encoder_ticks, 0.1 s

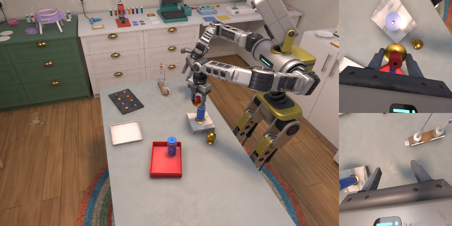R joints 87 71 -86 125 -112 77 -121, 441 -280 984, 43 -2 -90, -5 -100 0, 76. L joints 108 12 -108 80 -70 80 91, 478 20 1008, 0 0 -100, -47 88 0, 55. Torso joints 418. Base. Camera 906 974 1787, -21 -74 -64, -96 28 0
3034,2855,1067,3471,768,2928,672,76,3282,2186,821,2956,1256,2961,3085,55,418,0,0,2048

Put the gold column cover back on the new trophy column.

3034,2855,1066,3471,768,2928,672,76,3318,2155,830,2977,1291,2967,3131,45,418,0,0,2048
